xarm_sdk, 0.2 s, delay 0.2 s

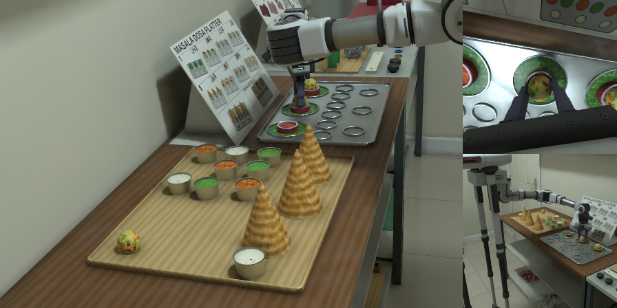R 671 -366 37, 0 0 -100, 38 -92 0, 42. Base. Camera 267 1252 631, 33 -85 -41, -94 -32 -10
arm.set_servo_cartesian([671.3, -366.0, 37.3, 180.0, -0.1, 22.4])
arm.set_gripper_position(322)
base.move(0.0, 0.0, 0.0)

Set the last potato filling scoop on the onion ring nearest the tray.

arm.set_servo_cartesian([671.3, -365.5, 44.0, 180.0, -0.1, 22.4])
arm.set_gripper_position(420)
base.move(-0.1, 0.1, 0.0)
